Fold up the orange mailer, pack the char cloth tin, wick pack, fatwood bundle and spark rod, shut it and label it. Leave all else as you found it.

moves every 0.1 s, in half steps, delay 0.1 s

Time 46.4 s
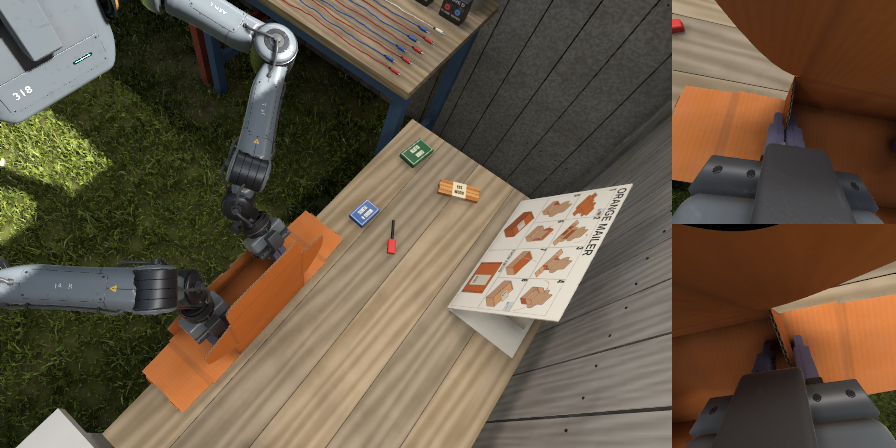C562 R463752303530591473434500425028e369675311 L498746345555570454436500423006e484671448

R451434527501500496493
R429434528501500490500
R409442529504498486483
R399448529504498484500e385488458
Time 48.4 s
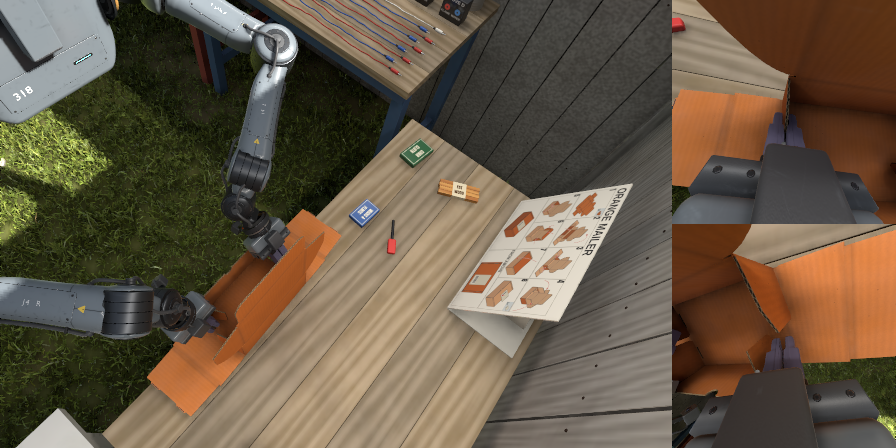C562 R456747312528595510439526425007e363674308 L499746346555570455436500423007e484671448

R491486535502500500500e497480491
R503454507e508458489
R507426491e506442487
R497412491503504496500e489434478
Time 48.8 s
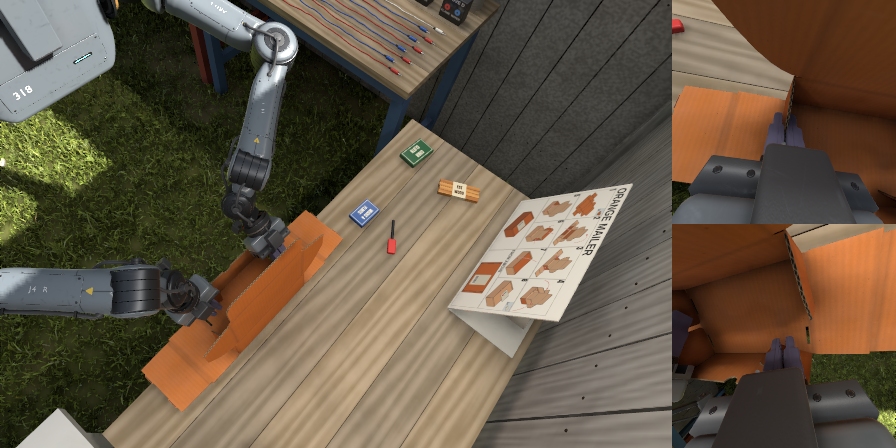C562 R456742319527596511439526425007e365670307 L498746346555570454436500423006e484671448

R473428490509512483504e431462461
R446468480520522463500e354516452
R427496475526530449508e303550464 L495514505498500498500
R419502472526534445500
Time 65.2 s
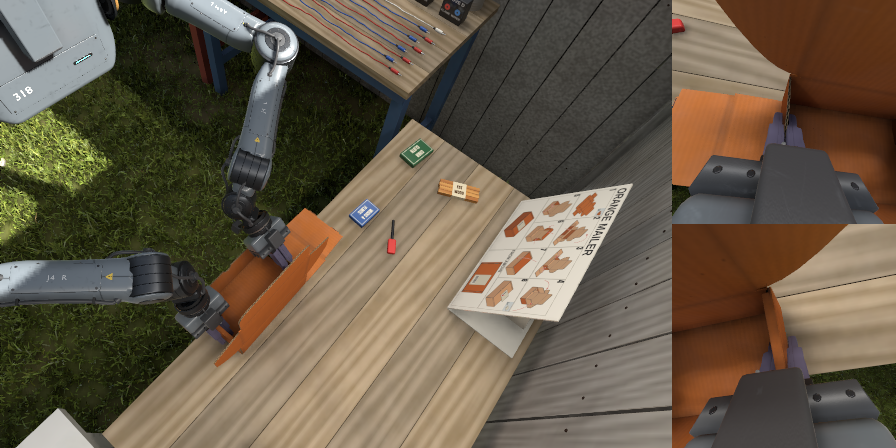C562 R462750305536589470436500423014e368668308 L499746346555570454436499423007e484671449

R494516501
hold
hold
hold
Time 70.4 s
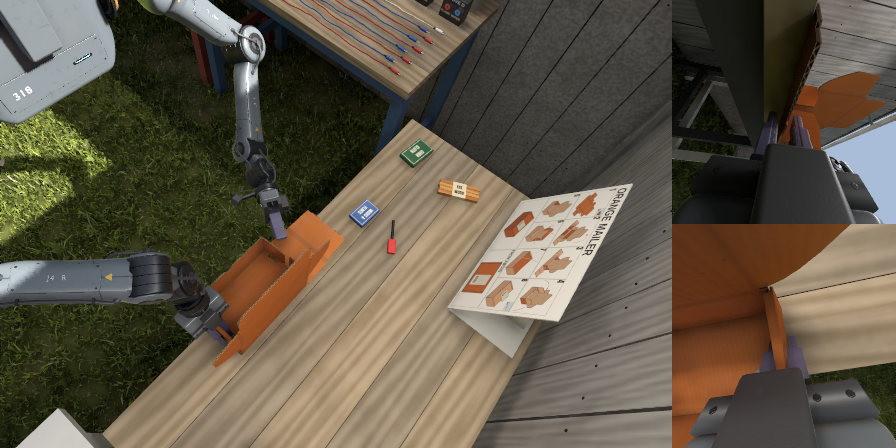C562 R462750305536589470435500424013e368669308 L492754368532499405500400501014e459711495

hold
hold
hold
L498496502511500492500
L498486502530500476500
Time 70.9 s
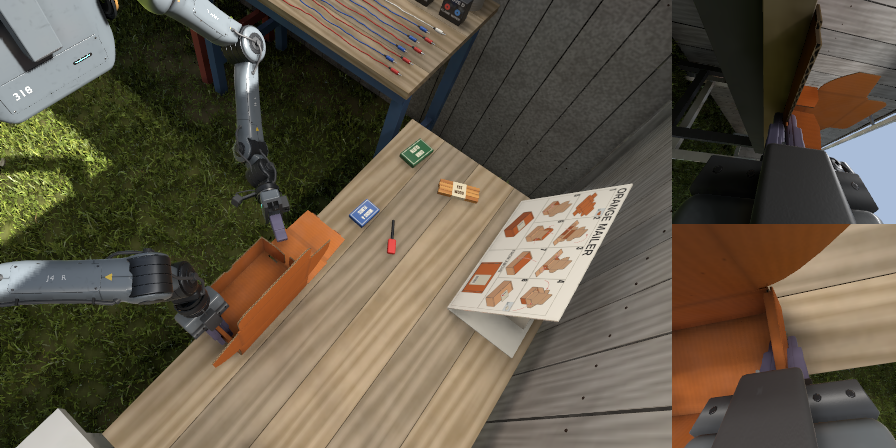C562 R462750305536589470435500424013e368669308 L492754368532501405499400499006e460710495

L496480499540502465500
L494480497544502464500
L493480495544502464500
L491480493544502464500e529468494
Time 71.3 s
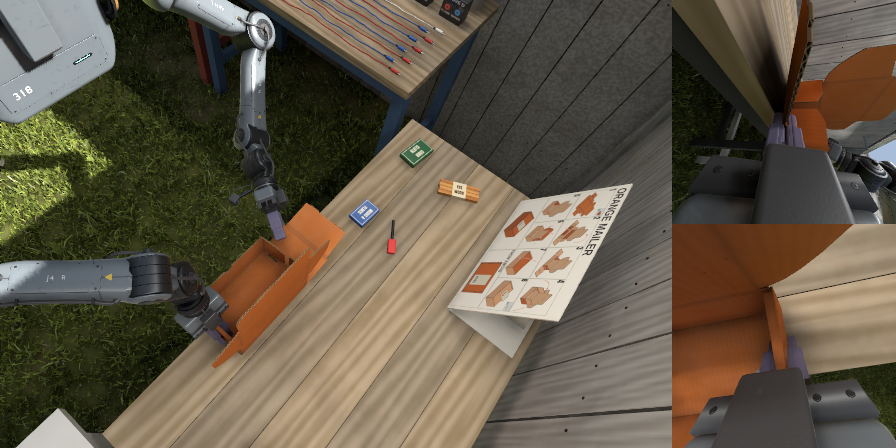C562 R462750305536589470435500424013e368669308 L492750367535521409474408469006e466703499

L489482490544500464500e527476484
L488484488544500464500e520486475
L486486486542502466500e517492468
L484488483542502466500e514496460
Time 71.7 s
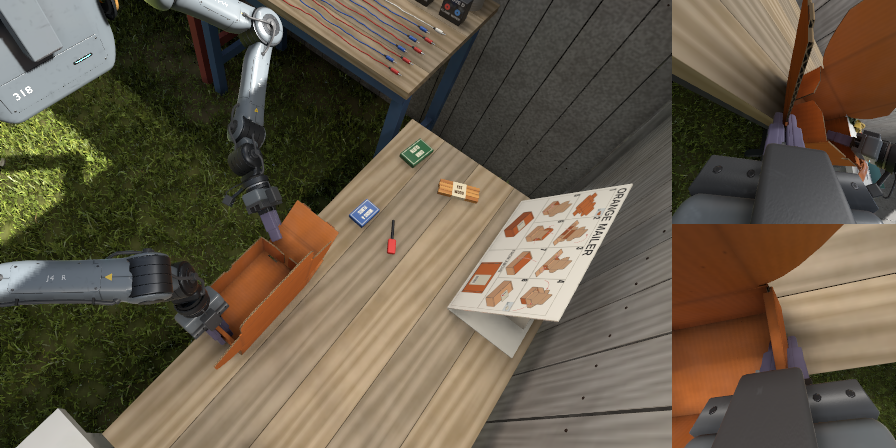C562 R462750305536589470436500424013e368669308 L490745365543539419452434442006e472698497

L484490483544500464500e512502449
L484492483544500464510e511504441
L491498493518500485504
L503506507479500517512
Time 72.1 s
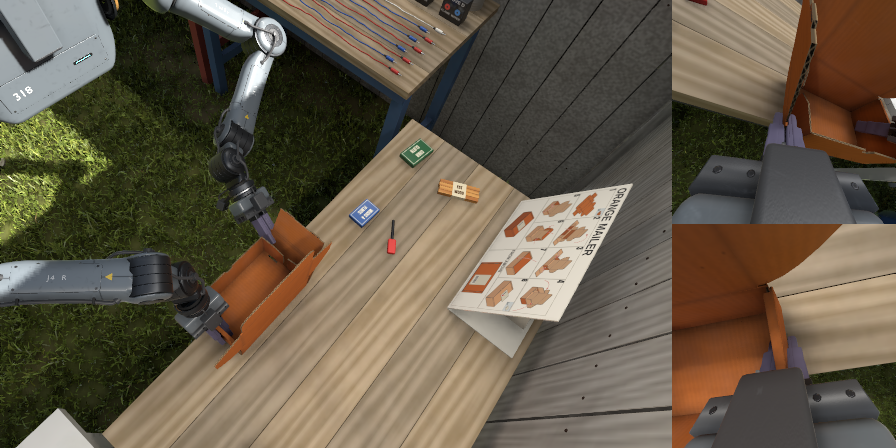C562 R462750305535589470435500424013e368669308 L487743362554550432439467428006e475697486

L511512518456500538500
L513516518451500543509
L496514526458500536500e485500546
L472510540470500524490e485498546
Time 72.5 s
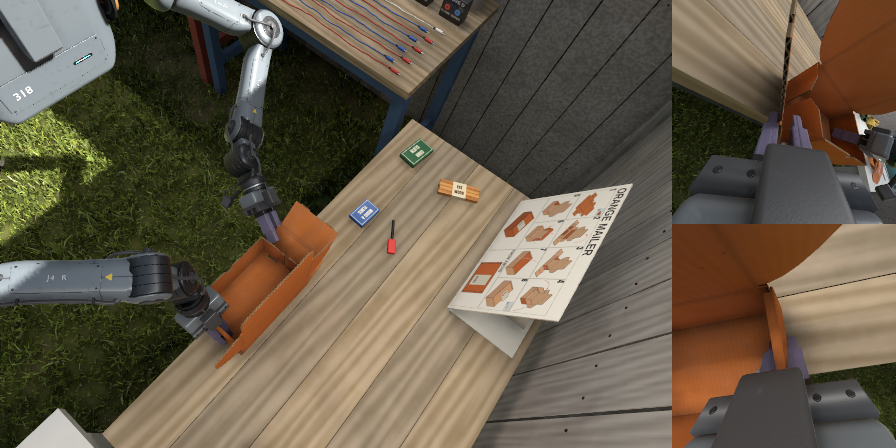C562 R462750305535589470435500424013e368669308 L489746365543540419452433443020e472698495

L477508559483508520500e493476558
L505508574495518521488e510442570
L543508577501520518500e515430563
L565508568502518514500e511440546
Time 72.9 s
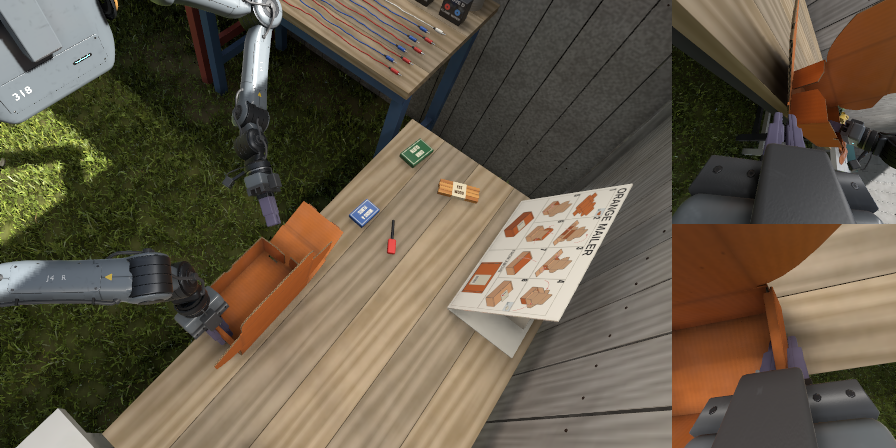C562 R462750305535589470435500424013e368669308 L488747379529537412460421454005e471692508

L554508546501512508500e508460526
L525504522
hold
hold
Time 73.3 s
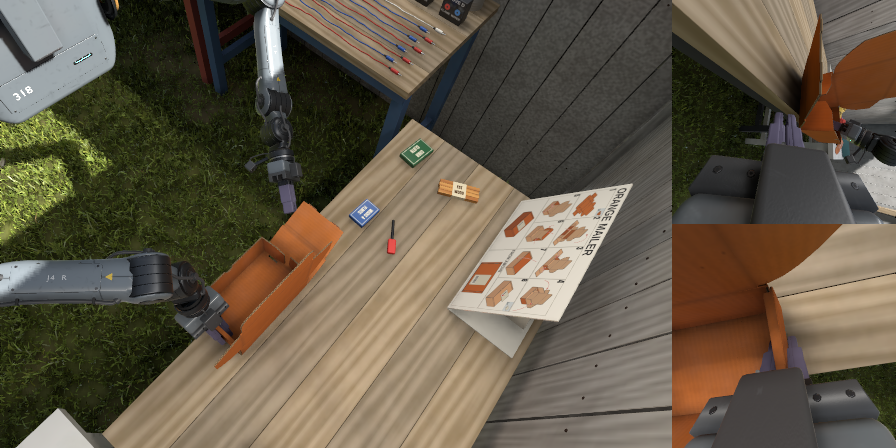C562 R462750305535589470435500424013e368669308 L497748386521538410461419456005e473683514

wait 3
L500500500
hold
hold
L507500497502502502500
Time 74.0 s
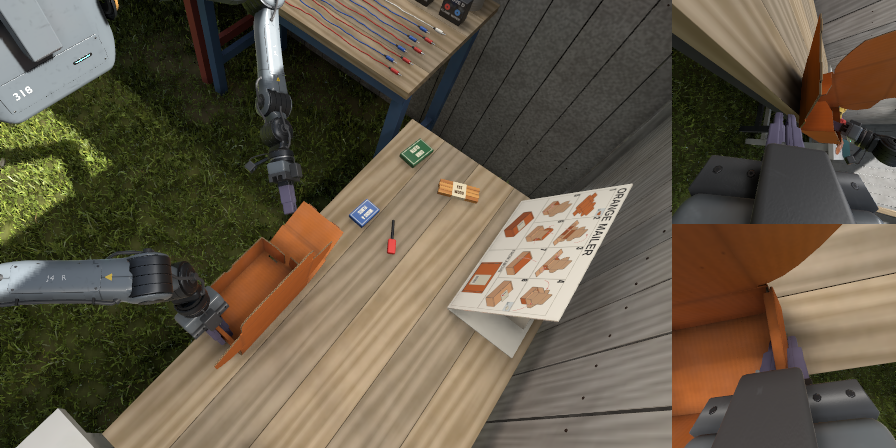C562 R462750305535589470435500424013e368669308 L497748386521538410461419456005e473683514

L538500473502516512500
L573500446503528523500
L586498438504532525500
L577498443504532525510
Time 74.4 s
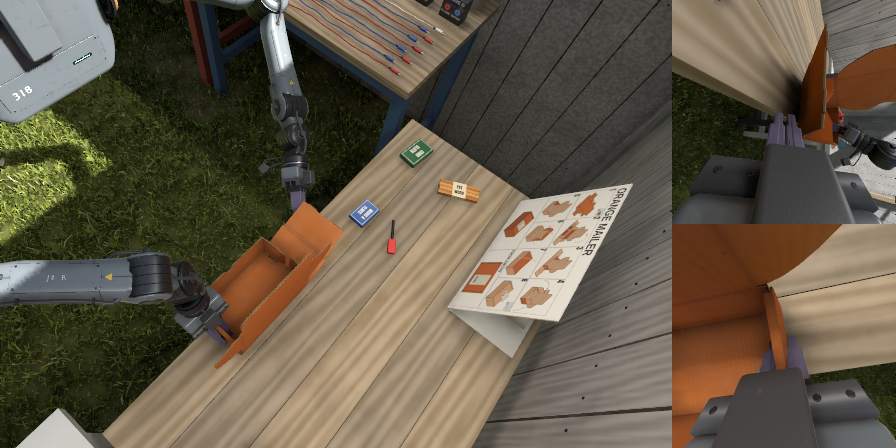C562 R462750305535589470435500424013e368668308 L505749380507541409464416459005e476684506

L547480456503522519500
L511460467503510509530
L489466482
L486480488502500500540
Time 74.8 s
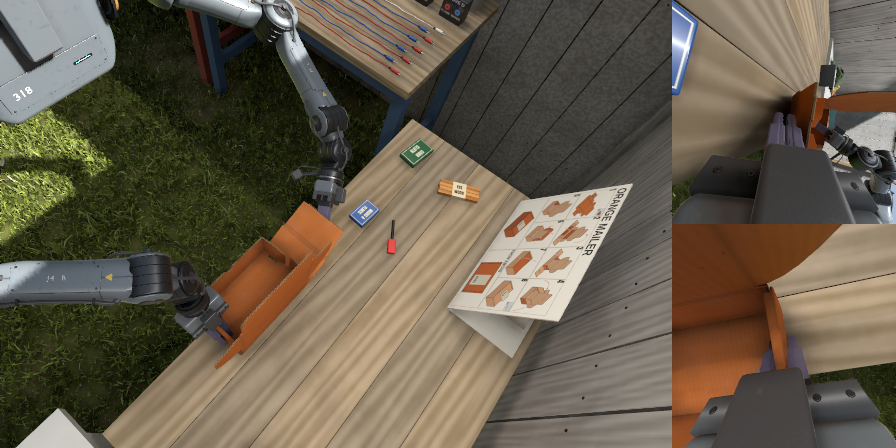C562 R462750305535589470435500424013e368669308 L516744369486542410469412464005e482683489

L486492488500500500540e503494496
L484496483500500500540e503496492
L476496474500500500529
L467496465500500500514
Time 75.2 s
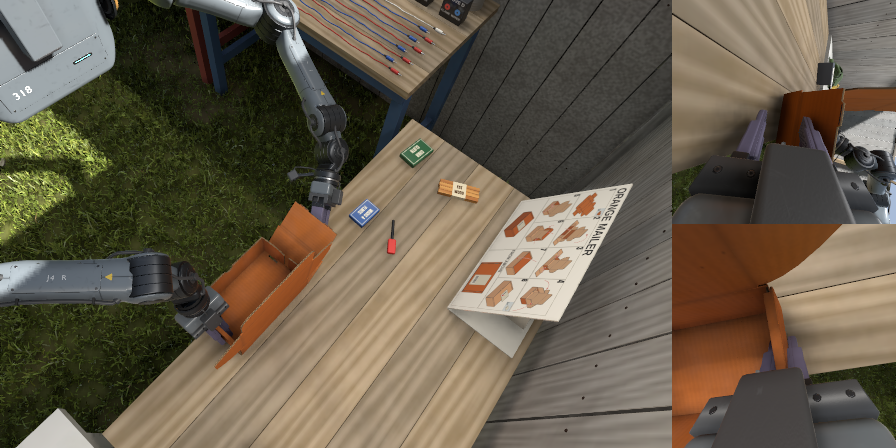C562 R462750305535589470435500424013e368668308 L513741365486543411469412463055e483682488

L462494458
L461490452500500500495
L464482454
L470474459502500498493
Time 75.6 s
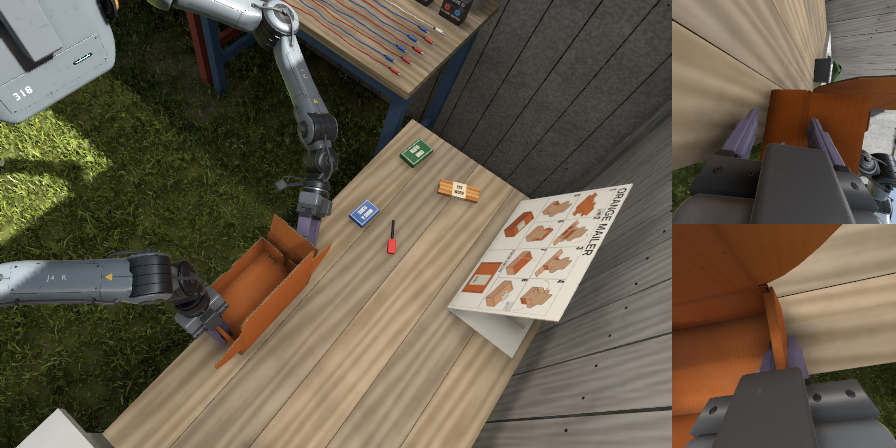C562 R462750305535589470435500424013e368669308 L506739356486542410469412463070e483684483

L471476463507500495500
L469486463512500490500e511482469
L469498467521500481500
L472510474532502474500
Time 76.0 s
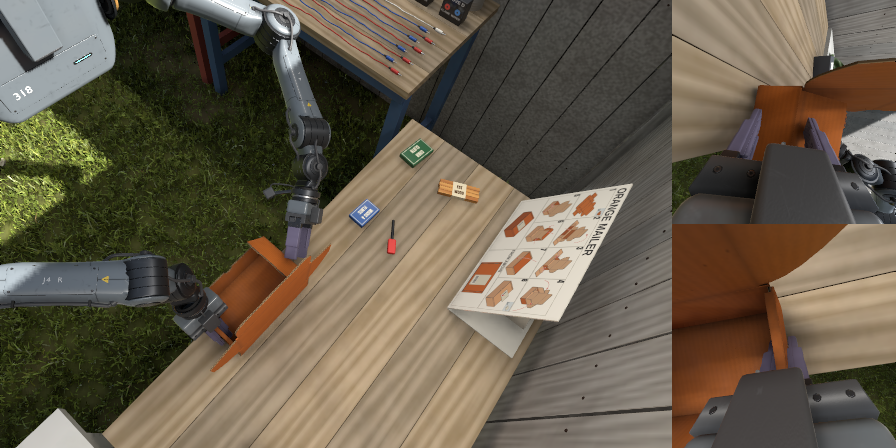C562 R462750304537589471435502424013e366669307 L500734348489547413466416459062e484682478

L480516483536502473500
L489518492537500471496
L492520497537500469500
L494524499537500469491
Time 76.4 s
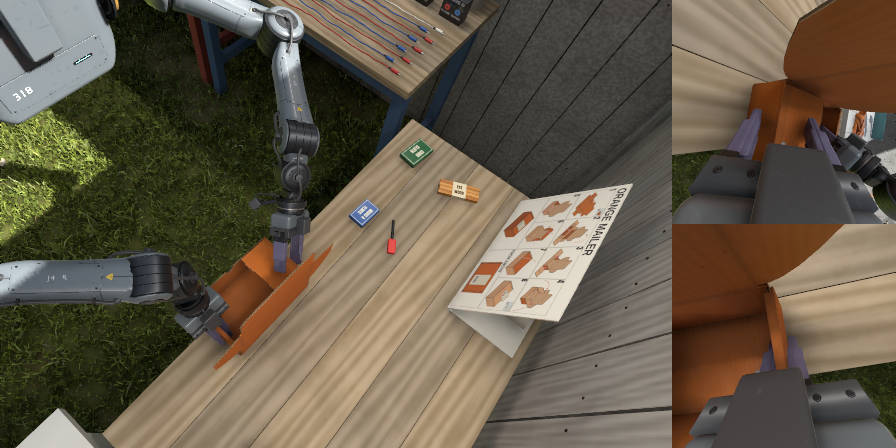C562 R462750304535589470435500424013e368669308 L496736343501568427450437440063e486676468

L498526502537500471500
L496530501537500471492e491472426
L497536504537500471494
L496542501537500471494
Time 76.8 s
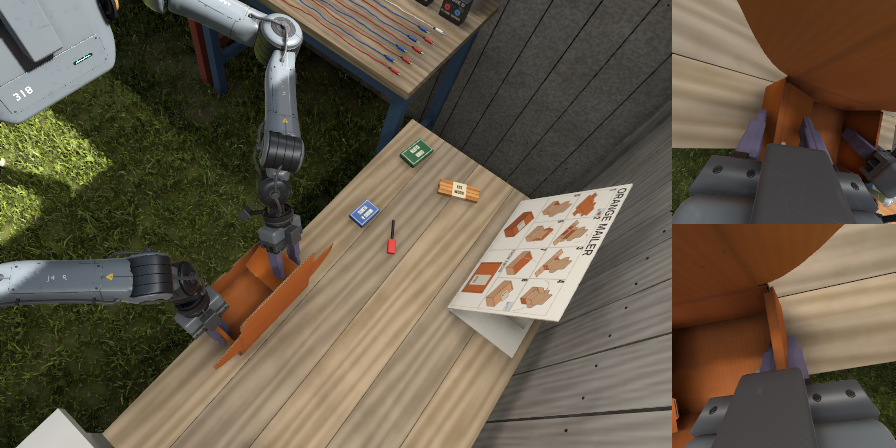C562 R462750304535589470435500424013e368669308 L496740343519583448439468427047e486670453

L497544506532500476500
L501538508523500481487
L504528511514500488500
L502514510507500497490
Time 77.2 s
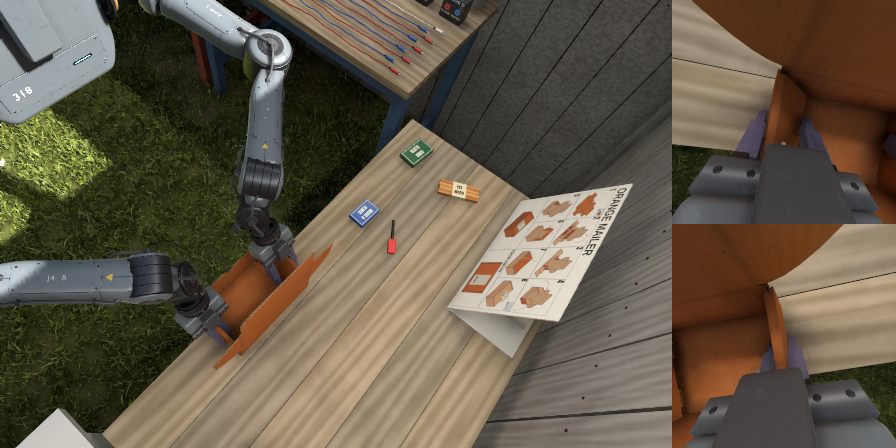C562 R462750304535589470435500424013e368669308 L496748343534588467436497423044e481668438

L497508506502500500490
L499504508500500502490
L501504508500500502490
L504502511
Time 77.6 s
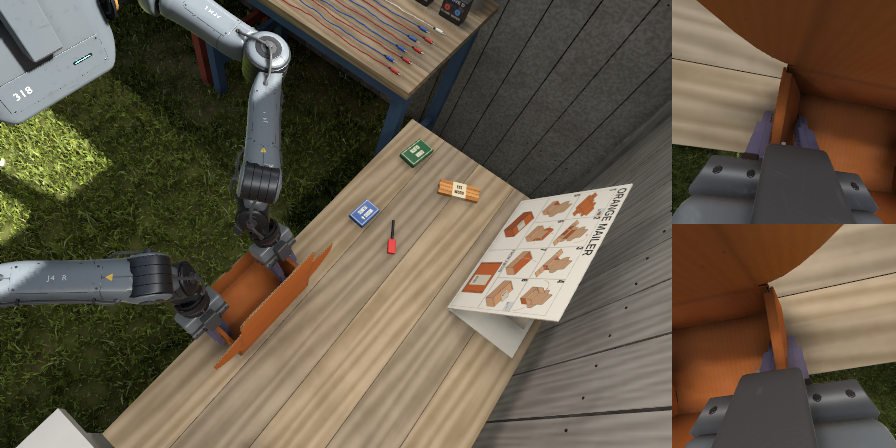C562 R462750305535589470435500424013e368669308 L497749344536588469436500424034e480669438

L506500511
L506502513505498497490
L505502509505498495490
L505502509505498497490
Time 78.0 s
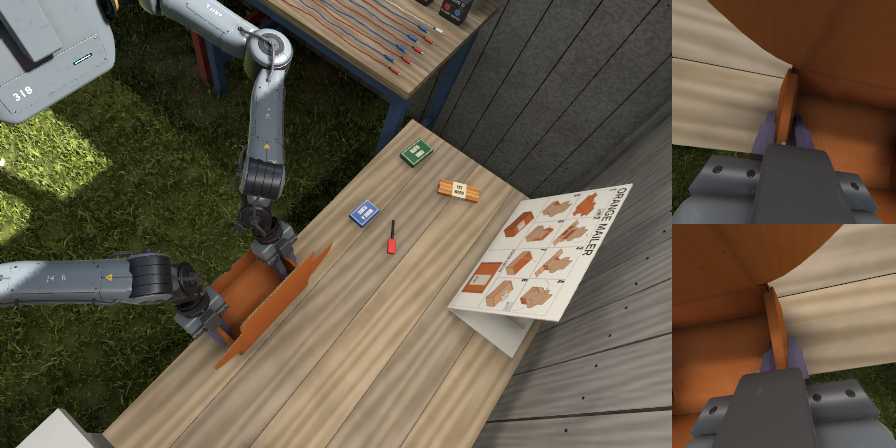C562 R462750305535589470435500424013e368669308 L498748345534588467436497424023e481669440

L503502507505500497490
L501504504505500497491
L499504504504500499491
L499502504504498499492
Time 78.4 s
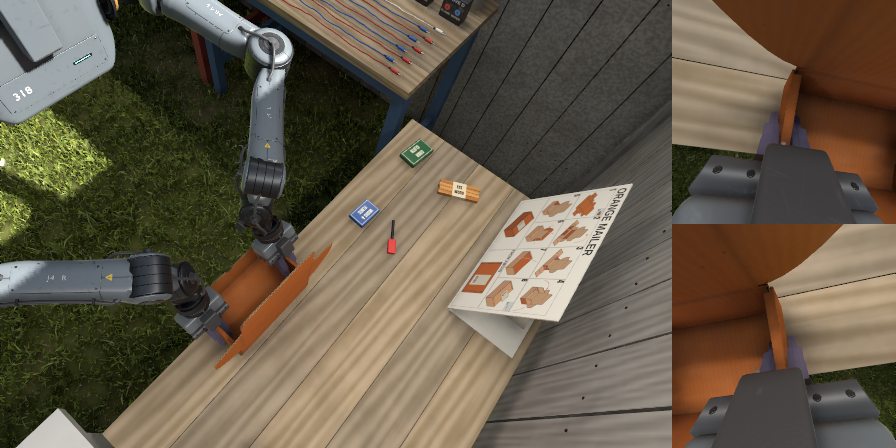C562 R462750305535589470435500424013e368669308 L498748346535588468436498424016e482669440

hold
L500502502502500498500
hold
hold
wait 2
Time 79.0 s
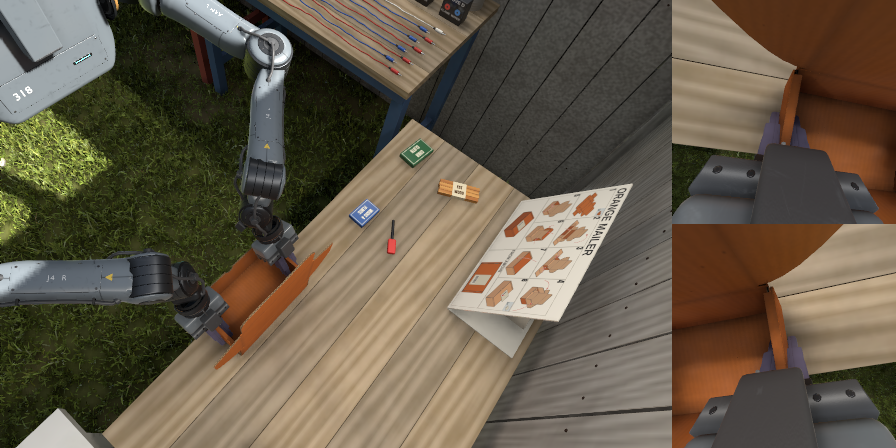C562 R462750305535589470435500424013e368669308 L498748346535588469436499423015e481668440

L497502504502500498510
L497502504502500498504
hold
hold
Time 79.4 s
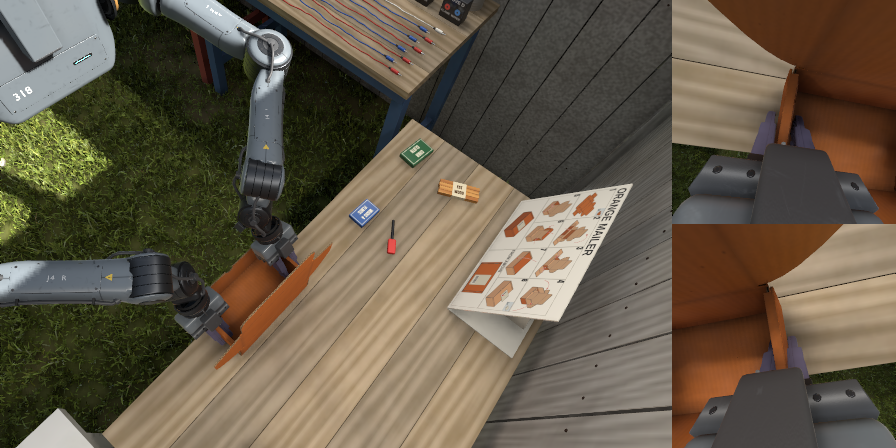C562 R462750305535589470435500424013e368669308 L498749346536588469436499423025e481668439

L499502504500500500475
L501502504
hold
hold
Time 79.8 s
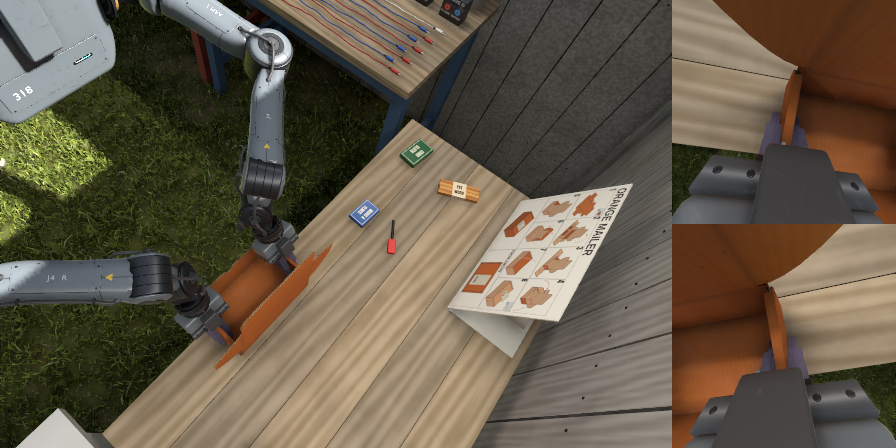C562 R462750305535589470435500424013e368669308 L499748346536588469436499423013e481668440

R497516506500498500505 L496504499500500500497
R497522506 L496510499
R497528506 L496516499500500500497
R495534505 L496522499500498500497
R495538505 L496528501500498502505
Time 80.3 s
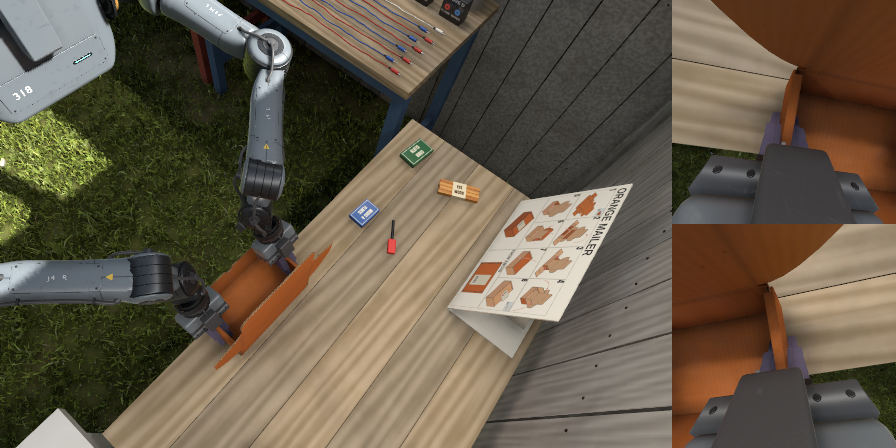C562 R462750305535589470435500424013e368669308 L499749346536588470436500423013e481668439

R495540505 L496530501500500502500
L496532501
R495542505 L496534501
R495540505 L496534501
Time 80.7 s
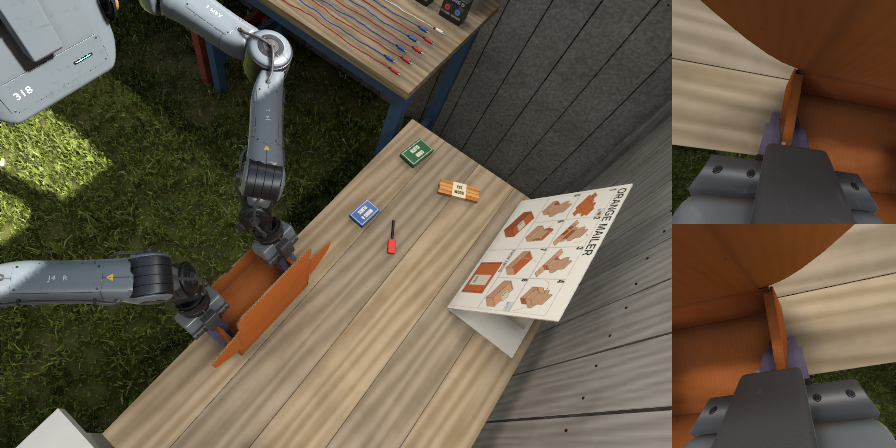C562 R462750305535589470435500424014e368669308 L499750346537588469435500424014e481669439

L495534503
L495534503
L495536503
hold
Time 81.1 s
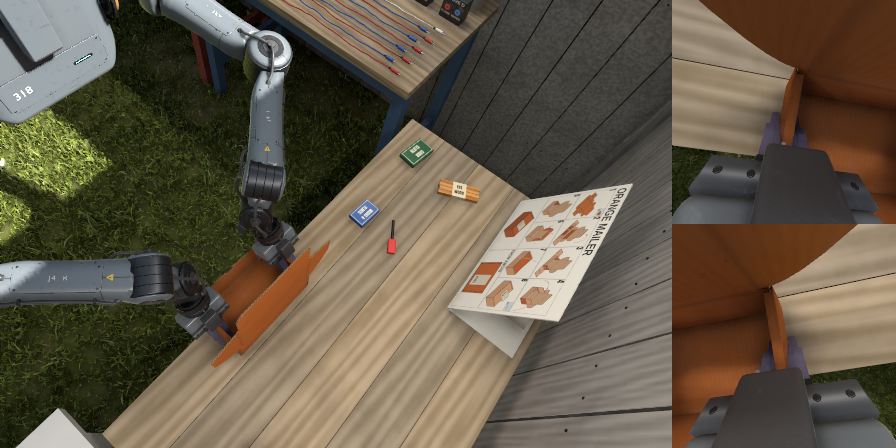C562 R462750305535589470435500424013e368669308 L499750346536588470436500423014e481669439

L495536503
L495538503
hold
hold
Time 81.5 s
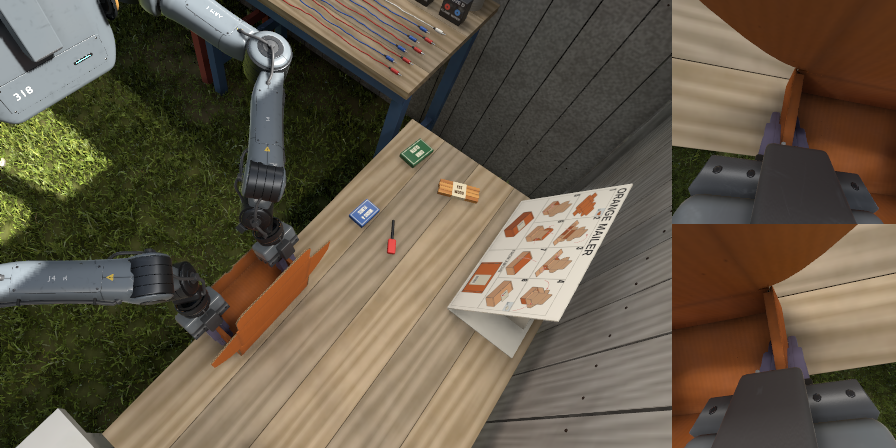C562 R462750305535589470435500424013e368669308 L499750346536588470436500423014e481670439

hold
hold
R495522505 L495520503
R495508505500500498490 L495506503500500500490
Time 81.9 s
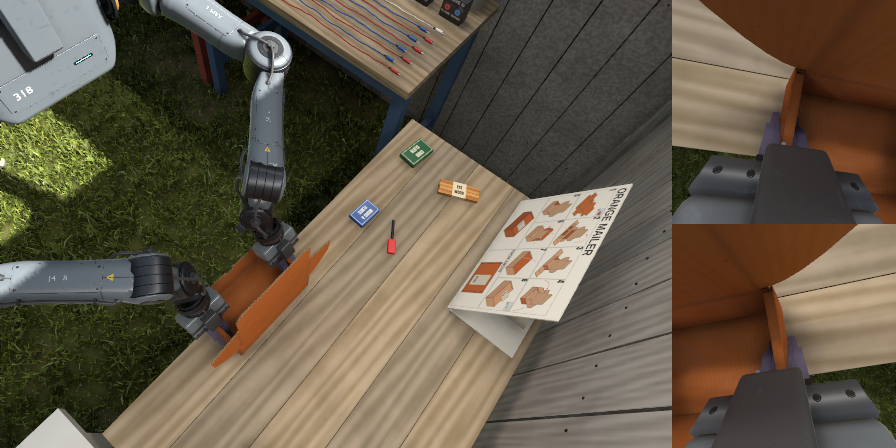C562 R462750305535589470435500424013e368669308 L499750346536588470436500423013e481670439

R495506505 L495502503
R497504506 L496502501
hold
hold
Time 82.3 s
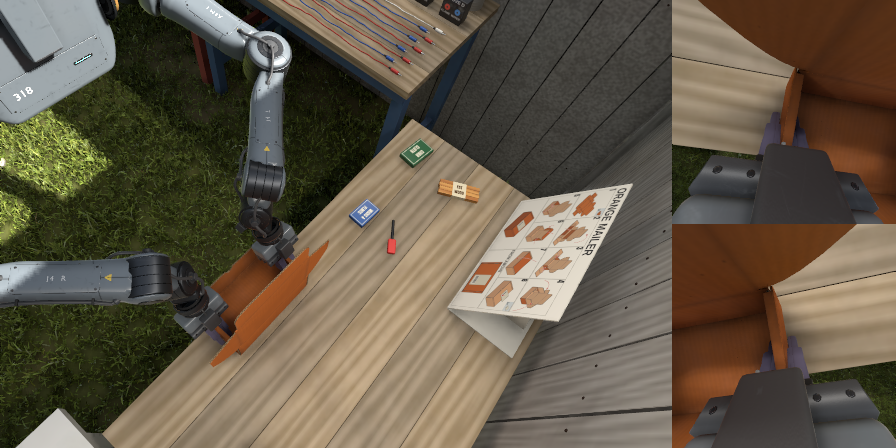C562 R462750305535589470435500424013e367669308 L498750346536588470435500424013e481670439

L498502500
R500504502 L498500500
R504492499498498500500 L503490496
R511482494 L507480491
R524484485 L521484483500498500500
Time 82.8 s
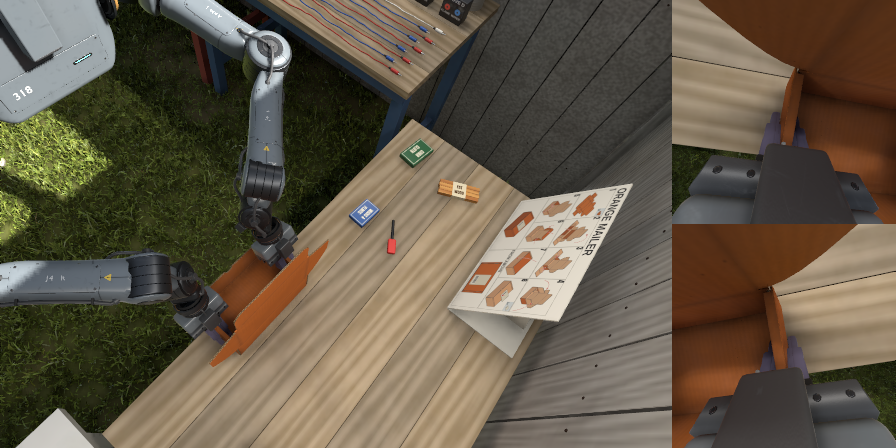C562 R462750305535589470435500424013e368669308 L498749346536588470436500424013e481669439

R532494478 L528492478
R520500487500498498500 L517498484500498502500
R507502497
L498502500
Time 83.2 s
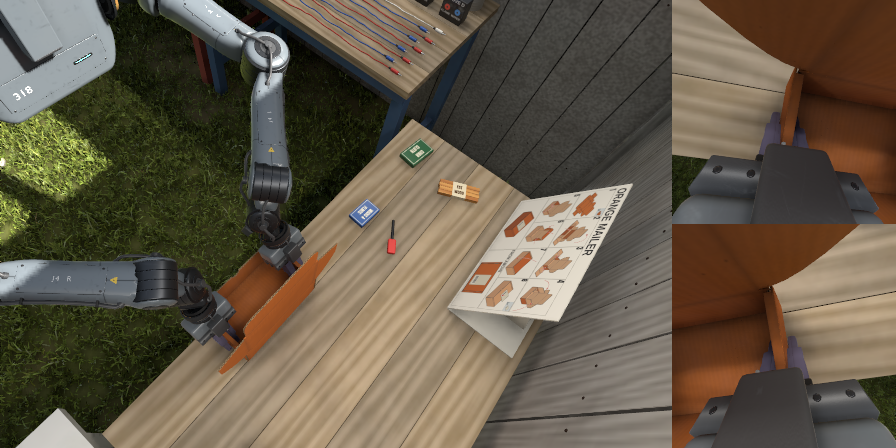C562 R467747301535589470436500423013e371667309 L503747343536588470436500423013e480668436

hold
R502504502 L500504498
R502512502 L500512498
R500520502500498500517 L498522500500498502517
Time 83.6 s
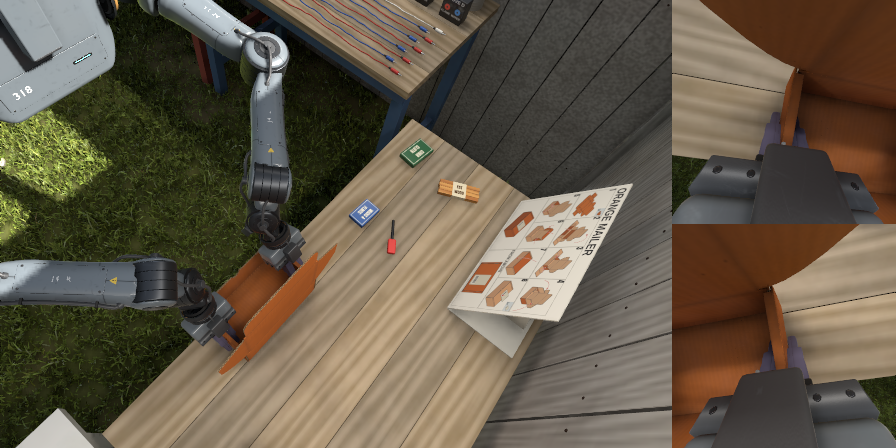C562 R467747301536589470436500423013e371668309 L503747343537588470436500423013e480668436

L498518500
R502506502
hold
R502500502
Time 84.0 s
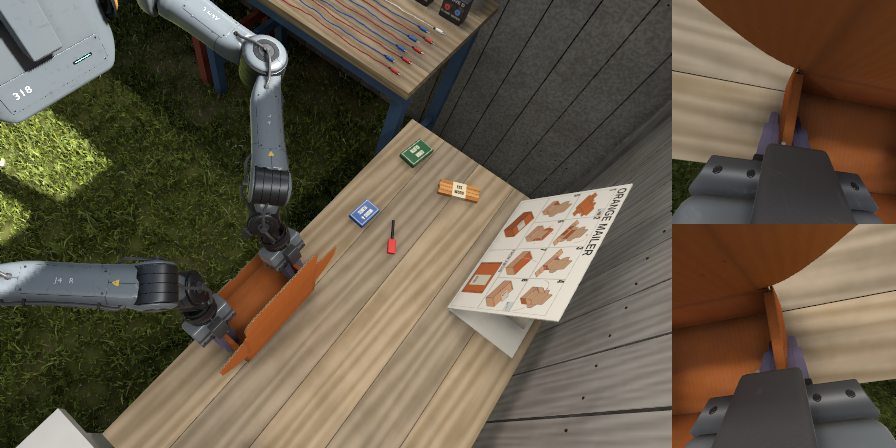C562 R466750301535589471436500423013e371669310 L502750342536588470436499423024e479670436

hold
R495498503 L497496506
R484466514e488480486 L483464516e514478516
R470428524e479464479 L470428526
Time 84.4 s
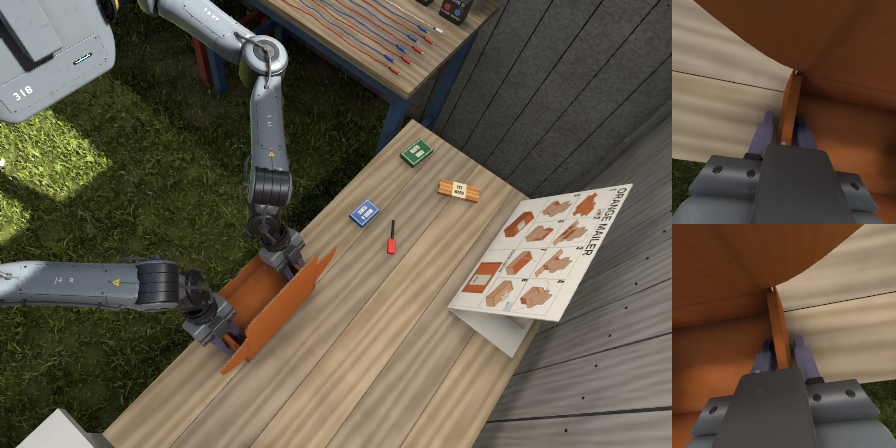C562 R467750301536589471437500423030e371669310 L502750343536588470437499423030e479669436

R466414525e471462475 L467414531500502500500
R460418522498496498516e463464474 L468418538500504500518
R450428513499482494500 L471440556500512500500
R436442498498470490534 L477460573502520500536
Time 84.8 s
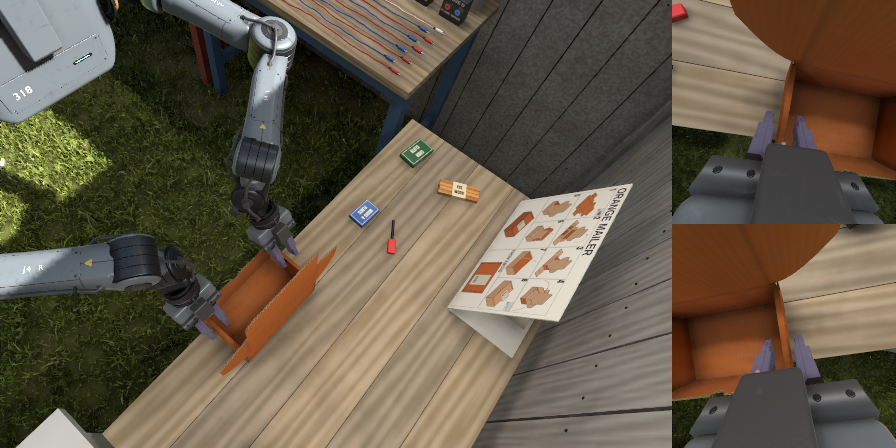C562 R459732307537588471438500422030e364661304 L496732350536588469436499424030e484661443

R429450489496464487500 L482472582502524500500
R433456488496462487500 L486476579500526502500
R460472494499476492500 L492486551500516502500
R488492498500492498500
